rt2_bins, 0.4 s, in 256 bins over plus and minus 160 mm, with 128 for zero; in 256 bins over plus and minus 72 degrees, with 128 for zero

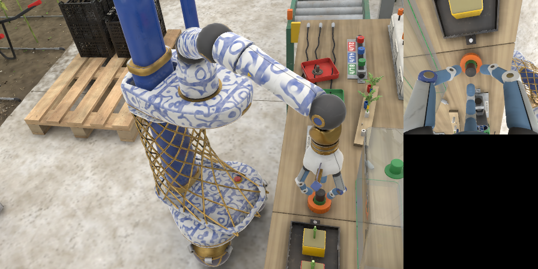R 616 -229 74, 0 0 -100, -96 27 0, 41, tips 0 -29 146, 25 14 147, -25 14 146. Base. Camera 841 -833 886, -51 52 -68, 80 59 -15

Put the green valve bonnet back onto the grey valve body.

0 128 128 111 128 128 128 199 128 131 128 124 126 128 131 126 128 128 128 128
